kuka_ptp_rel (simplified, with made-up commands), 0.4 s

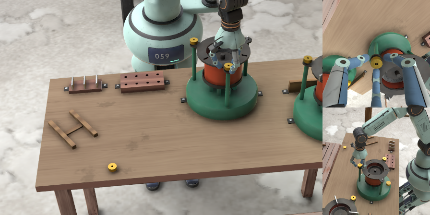R joints -23 19 99 -4 56 -170, 442 183 230, 0 -1 -100, -97 -24 1, 39, tips 0 -27 146, 24 14 147, -24 14 147. Torso joints 278. Base. Camera 1838 -93 1289, -75 2 -66, 8 100 -5

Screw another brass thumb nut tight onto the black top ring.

PTP_REL {A1 0.05, A2 0.00, A3 -0.02, A4 0.08, A5 0.07, A6 0.03}
GRIP(29.4)
SET_thumb({thumb_x 0.0, thumb_y 4.2, thumb_z 1.3})
SET_index({index_x -4.9, index_y -3.0, index_z 0.0})
SET_middle({middle_x 4.9, middle_y -1.9, middle_z -0.1})
